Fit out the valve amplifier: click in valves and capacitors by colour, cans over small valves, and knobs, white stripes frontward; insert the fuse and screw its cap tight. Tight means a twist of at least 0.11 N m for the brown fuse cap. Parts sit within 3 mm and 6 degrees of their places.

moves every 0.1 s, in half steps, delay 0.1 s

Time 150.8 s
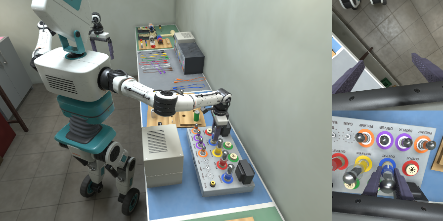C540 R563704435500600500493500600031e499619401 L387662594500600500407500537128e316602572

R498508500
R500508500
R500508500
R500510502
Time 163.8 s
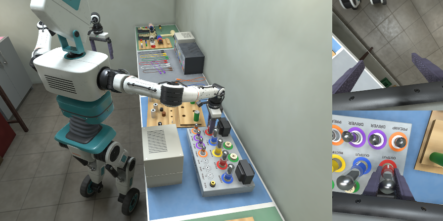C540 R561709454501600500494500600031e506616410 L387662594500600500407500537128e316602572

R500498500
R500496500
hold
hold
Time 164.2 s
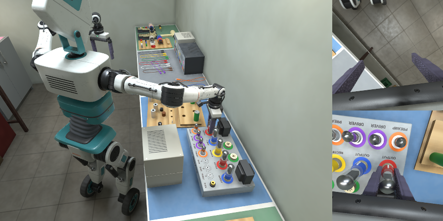C540 R561709454500600500493500600031e506616410 L387662594500600500407500537128e316603572

hold
R500496500500500500510
R500496500500500500508
hold
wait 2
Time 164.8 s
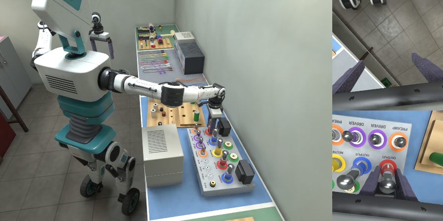C540 R561709454500600500493500600039e506616410 L387661594500600500407500537128e316602572

hold
R498498500
R498480500
R500456500
R500432500
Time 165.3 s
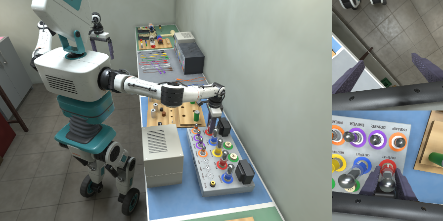C540 R561707454500600500493500600039e505615409 L387662594500600500407500537128e316602572

R500416500
R498414500e491498490
R497422503
R495444514500506500500
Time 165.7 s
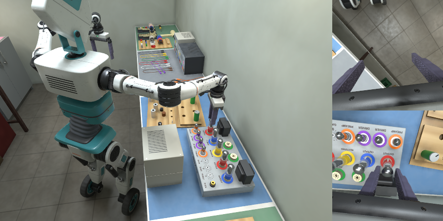C540 R561690454500600500493500600039e503613407 L387662594500600500407500537128e316602572

R490464527500514502503
R485484541500520502500
R481498552500526500505
R475508561500532500500
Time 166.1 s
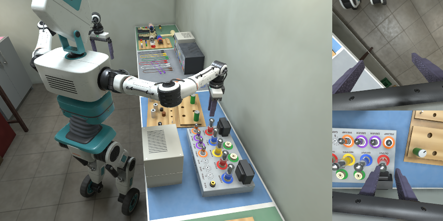C540 R559681459500600500503500600039e504613408 L387662594500600500407500537128e316602572

R472514566500536500504
R473522568500538500500
R473526570500538500500
R473534568500536502500
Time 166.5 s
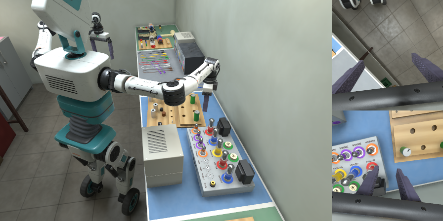C540 R553684473501600500528500596047e508616413 L387662594500600500407500537128e316602572

R474542564502534501500
R480554554502528500500
R485562541500520500500
R491558523500512500500
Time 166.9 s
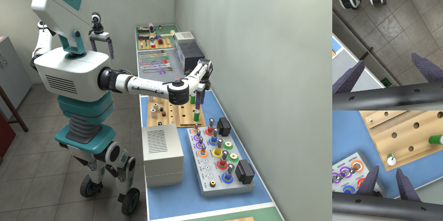C540 R548691485500600500549500587047e513621420 L387662594500600500407500537128e316602572

R497546507
R498524500
R500508500
hold
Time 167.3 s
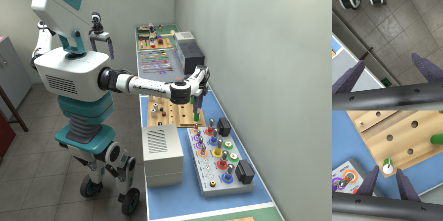C540 R547703490500600500556500583047e514623423 L387662594500600500407500537128e316602572

hold
R500520500
R500542502
R500560502
